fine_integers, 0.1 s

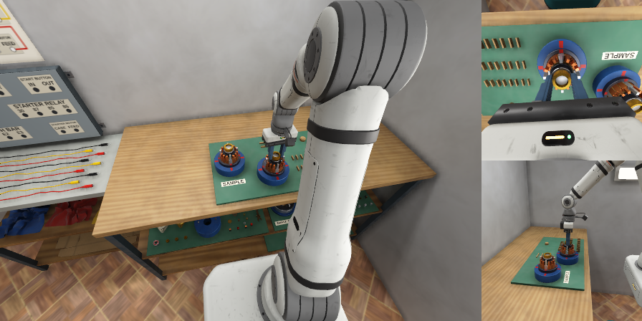R 494 -85 130, 0 0 -100, -8 100 0, 34. Base. Camera 1 136 680, 66 -11 -74, -17 -99 0
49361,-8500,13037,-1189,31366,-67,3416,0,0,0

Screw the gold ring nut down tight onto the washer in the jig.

49390,-8402,13016,-1201,31367,-67,4416,13,1,0
